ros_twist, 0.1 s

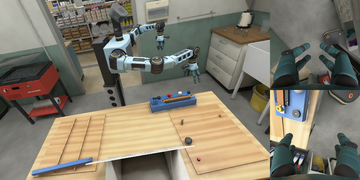R 604 -94 138, 5 -8 -100, -50 86 -9, 112, tips 19 -66 131, 19 66 131, -19 66 131, -19 -66 131. L 364 341 233, 0 0 -100, -26 -97 0, 24, tips 18 20 131, 19 -20 131, -19 -19 131, -19 20 131. Base. Camera 394 -1060 770, -21 78 -60, 98 16 -14

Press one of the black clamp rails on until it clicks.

right_twist: {linear: {x: -0.006, y: -0.007, z: 0.011}, angular: {x: -0.02, y: 0.01, z: 0.26}}
right_gripper: {position: 0.112}
right_thumb: {thumb_x: 0.001, thumb_y: 0.020, thumb_z: 0.000}
right_index: {index_x: 0.000, index_y: -0.034, index_z: 0.004}
right_middle: {middle_x: 0.000, middle_y: -0.024, middle_z: 0.005}
right_ring: {ring_x: 0.000, ring_y: 0.034, ring_z: 0.005}
left_twist: {linear: {x: 0.000, y: 0.000, z: 0.000}, angular: {x: 0.00, y: 0.00, z: 0.00}}
left_gripper: {position: 0.023}
left_thumb: {thumb_x: 0.000, thumb_y: 0.000, thumb_z: 0.000}
left_index: {index_x: 0.000, index_y: 0.000, index_z: 0.000}
left_middle: {middle_x: 0.000, middle_y: 0.000, middle_z: 0.000}
left_ring: {ring_x: 0.000, ring_y: 0.000, ring_z: 0.000}
cmd_vel: {linear: {x: 0.000, y: 0.000}, angular: {z: 0.00}}
